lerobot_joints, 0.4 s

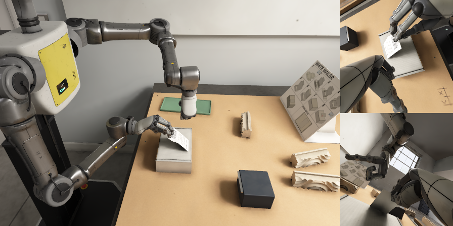R joints 8 14 -59 103 -77 -65 92, 532 -5 152, 83 2 -55, 55 -9 83, 0, tips 18 45 133, 26 56 135, 6 58 135, -11 51 131. L joints 78 41 -87 103 83 -77 6, 579 132 148, -20 62 -76, -23 73 65, 39, tips 9 10 133, 22 -46 69, 5 -44 69, -11 -41 63. Torso joints 770. Base. Camera 617 -813 805, -8 82 -56, 100 9 -2
{"right_j1.pos": 8.4, "right_j2.pos": 13.9, "right_j3.pos": -59.3, "right_j4.pos": 102.8, "right_j5.pos": -77.5, "right_j6.pos": -65.2, "right_j7.pos": 91.5, "right_grip.pos": 0, "right_thumb_x.pos": 17.7, "right_thumb_y.pos": 44.8, "right_thumb_z.pos": 133.4, "right_index_x.pos": 25.6, "right_index_y.pos": 56.2, "right_index_z.pos": 135.3, "right_middle_x.pos": 6.3, "right_middle_y.pos": 58.1, "right_middle_z.pos": 134.8, "right_ring_x.pos": -11.3, "right_ring_y.pos": 50.6, "right_ring_z.pos": 130.8, "left_j1.pos": 78.1, "left_j2.pos": 41.5, "left_j3.pos": -86.8, "left_j4.pos": 103.3, "left_j5.pos": 82.8, "left_j6.pos": -77.2, "left_j7.pos": 6.0, "left_grip.pos": 38, "left_thumb_x.pos": 8.7, "left_thumb_y.pos": 10.4, "left_thumb_z.pos": 132.8, "left_index_x.pos": 22.2, "left_index_y.pos": -45.5, "left_index_z.pos": 68.8, "left_middle_x.pos": 5.5, "left_middle_y.pos": -43.8, "left_middle_z.pos": 69.0, "left_ring_x.pos": -10.7, "left_ring_y.pos": -40.6, "left_ring_z.pos": 63.2, "t1.pos": 770.1, "forward.pos": 0.0, "left.pos": 0.0, "turn_left.pos": 0.0}

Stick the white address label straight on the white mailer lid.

{"right_j1.pos": 5.8, "right_j2.pos": 14.9, "right_j3.pos": -61.2, "right_j4.pos": 100.3, "right_j5.pos": -81.7, "right_j6.pos": -65.6, "right_j7.pos": 96.7, "right_grip.pos": 0, "right_thumb_x.pos": 12.6, "right_thumb_y.pos": 54.6, "right_thumb_z.pos": 130.2, "right_index_x.pos": 23.4, "right_index_y.pos": 50.5, "right_index_z.pos": 132.0, "right_middle_x.pos": 6.1, "right_middle_y.pos": 54.0, "right_middle_z.pos": 132.8, "right_ring_x.pos": -11.4, "right_ring_y.pos": 51.4, "right_ring_z.pos": 130.8, "left_j1.pos": 78.3, "left_j2.pos": 34.7, "left_j3.pos": -87.3, "left_j4.pos": 99.0, "left_j5.pos": 81.9, "left_j6.pos": -77.9, "left_j7.pos": 6.2, "left_grip.pos": 37, "left_thumb_x.pos": 8.7, "left_thumb_y.pos": 9.9, "left_thumb_z.pos": 133.0, "left_index_x.pos": 22.2, "left_index_y.pos": -45.6, "left_index_z.pos": 68.8, "left_middle_x.pos": 5.5, "left_middle_y.pos": -43.9, "left_middle_z.pos": 69.0, "left_ring_x.pos": -11.1, "left_ring_y.pos": -40.7, "left_ring_z.pos": 63.9, "t1.pos": 770.1, "forward.pos": 0.2, "left.pos": 0.0, "turn_left.pos": 0.0}
